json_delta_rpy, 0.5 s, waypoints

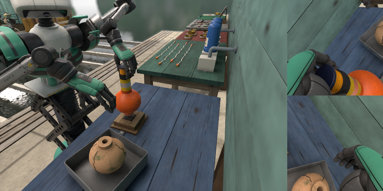R 491 -168 1009, 1 1 -100, 82 57 1, 80, tips 15 -1 124, 21 95 126, 3 94 126, -12 95 121, -27 94 107. L 424 76 1021, 0 1 -100, -96 28 0, 43, tips 15 -19 124, 21 -77 126, 4 -77 126, -13 -69 122, -28 -71 109. Base. Camera 868 -473 1335, -45 72 -53, 86 51 -3

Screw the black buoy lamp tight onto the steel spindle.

{"right": {"position": {"x": -0.3, "y": -0.5, "z": 0.2}, "thumb": {"thumb_x": 0.1, "thumb_y": 0.1, "thumb_z": 0.0}, "index": {"index_x": 0.2, "index_y": -0.2, "index_z": -0.1}, "middle": {"middle_x": 0.0, "middle_y": 0.2, "middle_z": 0.0}, "ring": {"ring_x": 0.1, "ring_y": -0.7, "ring_z": 0.4}, "little": {"little_x": -0.3, "little_y": 2.1, "little_z": -0.3}}, "left": {"position": {"x": -2.6, "y": 1.4, "z": 0.7}, "rotation": {"roll": -0.4, "pitch": 0.3, "yaw": -54.0}, "grip": 0.31, "thumb": {"thumb_x": 0.0, "thumb_y": -8.0, "thumb_z": -1.0}, "index": {"index_x": -1.0, "index_y": 8.0, "index_z": -1.0}, "middle": {"middle_x": 0.2, "middle_y": 7.1, "middle_z": -1.3}, "ring": {"ring_x": 0.0, "ring_y": 0.1, "ring_z": 0.0}, "little": {"little_x": 0.1, "little_y": 0.2, "little_z": 0.0}}, "base": {"forward": -0.1, "left": -0.1, "turn_left": 0.0}}
